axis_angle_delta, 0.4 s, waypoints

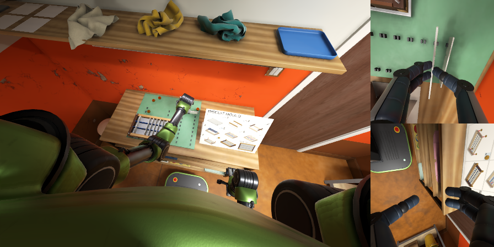R 187 -223 971, 38 0 -93, 93 -1 38, 45, tips 0 -32 130, 12 31 130, -12 30 130. L 639 88 915, 0 0 -100, 100 4 0, 0, tips 0 8 144, 12 -7 147, -12 -7 146. Base. Camera 95 10 1754, 45 8 -89, 18 -98 0

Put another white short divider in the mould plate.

right position: 0.0 0.0 0.0; thumb: 0.0 0.0 -0.1; index: 0.0 0.0 0.0; middle: 0.0 0.0 0.0
left position: -5.2 10.0 1.5; rotation: -0.01 0.05 1.00 27.0; thumb: 0.0 -0.8 -0.4; index: 0.0 0.7 -0.3; middle: 0.0 0.7 -0.3
base: 0.0 0.0 0.0
